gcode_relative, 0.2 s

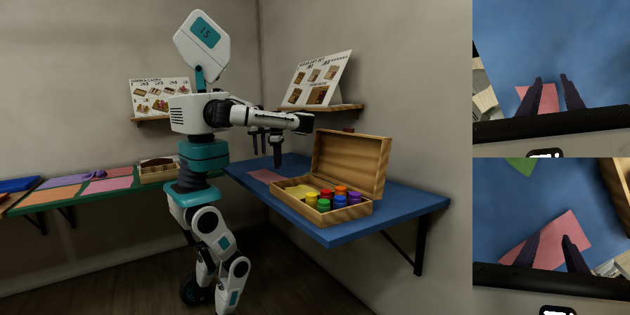R 421 -107 872, 0 -1 -100, -80 -59 0, 48. L 470 119 901, 1 0 -100, 99 -16 1, 40. Base. Camera -406 -1081 1234, 49 84 -23, 85 -52 -8

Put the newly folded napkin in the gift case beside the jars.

T1 G91 G1 X-5.6 Y9.8 Z-0.8 A0.1 B0.0 C6.9 S48.0
T2 G91 G1 X-6.3 Y9.5 Z3.9
